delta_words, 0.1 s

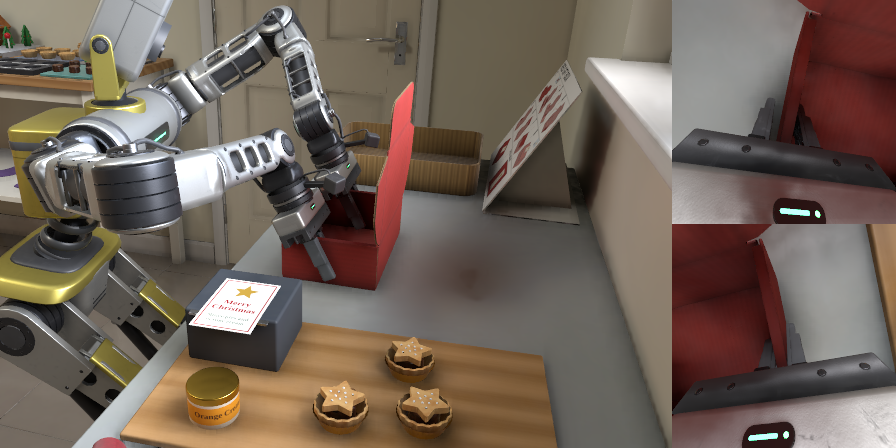R -1 456 857, 44 89 -12, -26 0 -97, 9. L 58 459 1077, 45 89 -6, -26 7 -96, 26. Base. Camera 480, 1 40 92, 100 -2 0

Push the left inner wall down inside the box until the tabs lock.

R right 1 down 2 tipaway 0 close 9 L right 1 down 7 near 1 tipnear 1 tipright 1 B500500500
